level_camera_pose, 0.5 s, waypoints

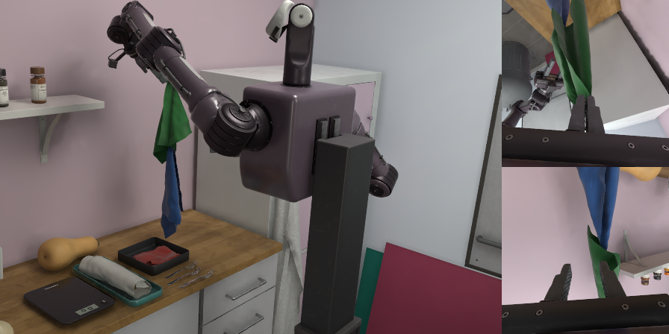R -93 456 1807, -96 17 21, -21 0 -98, 40. L -272 229 1780, 55 72 42, -33 -28 90, 2. Base. Camera 1708, 2 27 96, 100 -6 0
R477614702404517521479500402040 L432557695555572542467472590002 B500500500

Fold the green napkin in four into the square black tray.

R473610697402517508491500400040 L429557690557572539473472592003
